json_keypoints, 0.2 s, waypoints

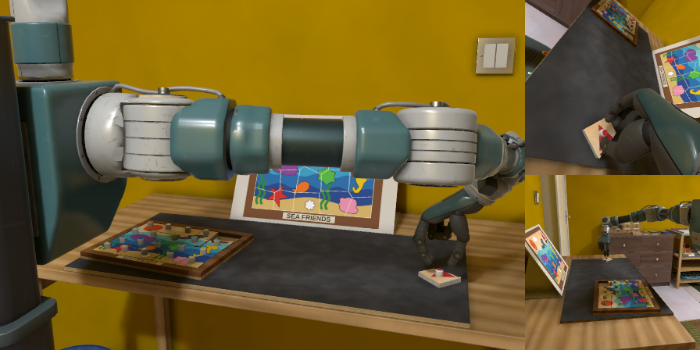R 436 -523 54, -1 0 -100, 25 97 -1, 25, tips 15 27 124, 23 67 125, 7 67 125, -10 40 66, -21 39 59. Base. Camera -539 -505 432, 92 31 -23, 31 -95 -2
{"arm": {"points": [436.8, -522.4, 173.6, 430.3, -544.7, 53.8, 441.7, -501.1, 53.5], "thumb": [14.9, 26.7, 123.9], "index": [23.5, 66.5, 125.3], "middle": [6.5, 67.0, 124.9], "ring": [-9.8, 40.5, 66.5], "little": [-21.0, 39.2, 59.2]}, "base": [0.0, 0.0, 0.000]}

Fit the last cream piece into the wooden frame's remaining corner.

{"arm": {"points": [437.1, -522.0, 170.5, 430.6, -544.5, 50.7, 442.0, -501.2, 50.4], "thumb": [14.9, 27.1, 123.9], "index": [23.5, 65.1, 125.3], "middle": [6.6, 66.0, 124.9], "ring": [-9.9, 40.4, 65.6], "little": [-21.1, 39.3, 59.1]}, "base": [-0.1, 0.1, 0.000]}
